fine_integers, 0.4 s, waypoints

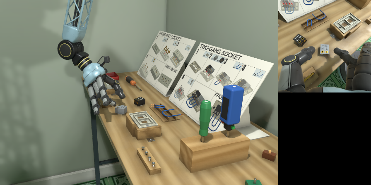R 564 122 66, 26 -67 -69, -93 -36 0, 59, tips 0 -42 176, 30 120 162, 0 40 178, -30 120 161. Camera -110 -606 459, 70 62 -35, 66 -75 0
56412,12193,6560,20952,-14440,8954,5921,0,-4247,17599,3034,11955,16151,0,4004,17817,-3034,11956,16150

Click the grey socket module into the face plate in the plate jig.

56794,11266,4474,20954,-14445,8957,4768,0,-3614,17603,3034,12461,15664,0,3350,17820,-3034,12462,15663
